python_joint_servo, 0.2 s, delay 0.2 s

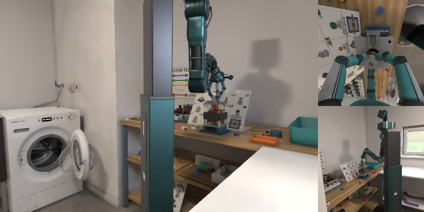R joints -52 2 129 -30 -92 -141, 339 242 231, 12 11 -99, -99 -6 -12, 30, tips 0 -19 151, 18 10 150, -26 15 153. Torso joints 811. Base. Camera -331 -888 296, 25 96 -10, 97 -25 0
arm.servo_j([-0.914, 0.030, 2.254, -0.520, -1.601, -2.460])
arm.gripper.move(0.030)
arm.move_thumb(0.000, -0.019, 0.151)
arm.move_index(0.018, 0.010, 0.150)
arm.move_middle(-0.026, 0.015, 0.153)
torso.move(0.811)
base.move(0.000, 0.000, 0.000)

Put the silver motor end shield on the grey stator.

arm.servo_j([-0.915, 0.027, 2.251, -0.521, -1.596, -2.456])
arm.gripper.move(0.015)
arm.move_thumb(-0.002, -0.002, 0.142)
arm.move_index(-0.007, 0.011, 0.139)
arm.move_middle(0.011, -0.011, 0.125)
